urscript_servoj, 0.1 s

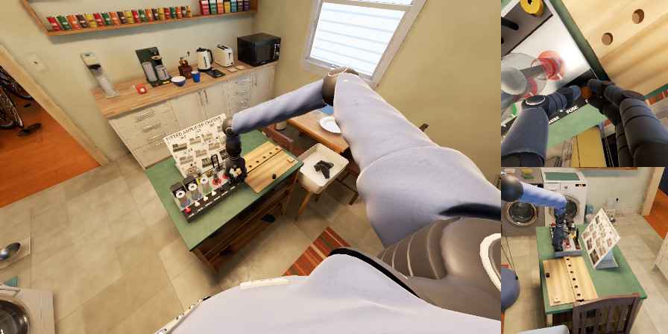R joints 88 28 -116 98 -63 -6 -98, 748 -115 925, 0 0 -100, -23 -97 0, 11, tips 0 -18 177, 15 14 177, -15 17 177. Torso joints 908. Base. Head -17 49. Camera 149 -13 1723, 62 -20 -76, -29 -96 1
servoj([1.5392, 0.4950, -2.0236, 1.7045, -1.1027, -0.1020, -1.7099])
rq_move(236)
set_thumb([0.000, -0.018, 0.177])
set_index([0.015, 0.014, 0.177])
set_middle([-0.015, 0.017, 0.177])
set_torso([0.908])
set_base([0.000, 0.000, 0.0000])
set_head([-0.2944, 0.8473])

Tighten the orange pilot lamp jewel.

servoj([1.5682, 0.4805, -2.0725, 1.7102, -1.0651, -0.0839, -2.0499])
rq_move(227)
set_thumb([0.000, -0.021, 0.177])
set_index([0.015, 0.018, 0.177])
set_middle([-0.015, 0.021, 0.177])
set_base([0.000, 0.000, 0.0001])
